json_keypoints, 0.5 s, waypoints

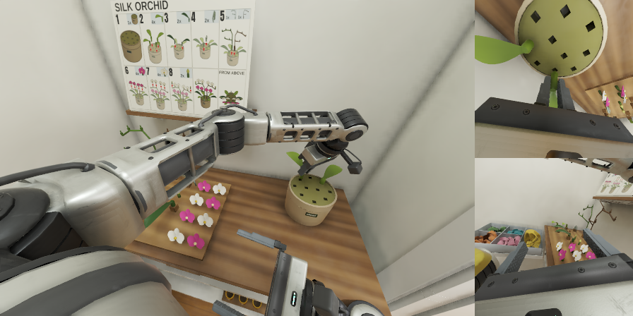R 202 125 179, -24 97 2, 89 21 42, 110. L 577 101 165, 17 30 -94, -88 48 0, 14. Base. Head 35 36. Camera 111 51 520, 66 47 -59, 58 -82 0
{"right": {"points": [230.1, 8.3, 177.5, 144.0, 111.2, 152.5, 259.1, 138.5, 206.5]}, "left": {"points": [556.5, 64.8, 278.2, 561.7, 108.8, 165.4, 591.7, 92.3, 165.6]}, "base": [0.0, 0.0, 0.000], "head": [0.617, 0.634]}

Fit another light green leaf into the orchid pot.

{"right": {"points": [230.0, 8.5, 177.5, 143.9, 111.4, 152.5, 259.0, 138.7, 206.5]}, "left": {"points": [557.2, 63.7, 256.1, 569.1, 104.9, 143.6, 586.8, 95.2, 143.7]}}
